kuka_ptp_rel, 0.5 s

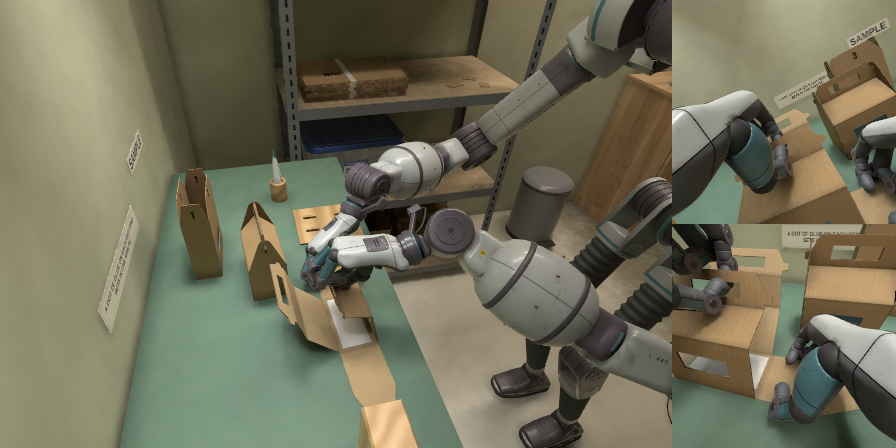R joints 46 24 -34 92 37 -56 40, 763 -33 0, -3 51 -86, 100 3 -2, 20, tips 26 30 132, 26 85 133, 9 54 91. L joints 46 25 -41 106 -13 -57 58, 803 66 117, 54 -9 -84, -84 -6 -53, 0, tips 26 -51 129, 28 -66 134, 9 -56 78. Torso joints 504. Base. Camera 895 598 697, -16 -77 -62, -98 21 0

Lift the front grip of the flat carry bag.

R: GRIP(22.0)
L: PTP_REL {A1 -0.33, A2 -0.19, A3 0.10, A4 -0.22, A5 -1.05, A6 0.62, A7 0.52}
